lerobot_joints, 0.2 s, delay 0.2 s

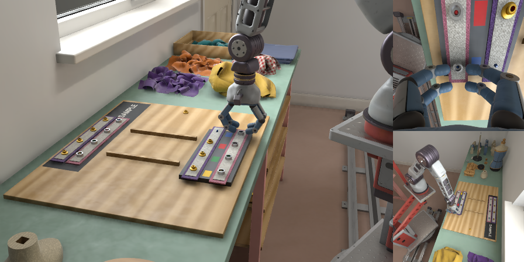R joints 80 39 128 0 13 -18, 353 -413 33, 0 0 -100, 48 -88 0, 25, tips 19 -21 130, 18 20 131, -18 19 130, -18 -20 130. Torso joints 417. Base. Camera 1322 362 581, -65 -64 -41, -71 71 0
{"j1.pos": 79.8, "j2.pos": 38.8, "j3.pos": 128.4, "j4.pos": 0.1, "j5.pos": 12.8, "j6.pos": -18.3, "grip.pos": 20, "thumb_x.pos": 18.8, "thumb_y.pos": -21.2, "thumb_z.pos": 130.2, "index_x.pos": 18.4, "index_y.pos": 20.2, "index_z.pos": 130.6, "middle_x.pos": -18.4, "middle_y.pos": 19.3, "middle_z.pos": 130.3, "ring_x.pos": -18.4, "ring_y.pos": -19.5, "ring_z.pos": 130.3, "t1.pos": 416.8, "forward.pos": 0.0, "left.pos": 0.0, "turn_left.pos": 0.0}

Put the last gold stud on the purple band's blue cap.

{"j1.pos": 80.8, "j2.pos": 38.3, "j3.pos": 124.5, "j4.pos": 0.1, "j5.pos": 17.2, "j6.pos": -19.3, "grip.pos": 20, "thumb_x.pos": 18.8, "thumb_y.pos": -21.0, "thumb_z.pos": 129.9, "index_x.pos": 18.4, "index_y.pos": 20.7, "index_z.pos": 130.5, "middle_x.pos": -18.4, "middle_y.pos": 19.9, "middle_z.pos": 130.3, "ring_x.pos": -18.4, "ring_y.pos": -20.3, "ring_z.pos": 130.3, "t1.pos": 416.8, "forward.pos": -0.1, "left.pos": 0.0, "turn_left.pos": 0.0}
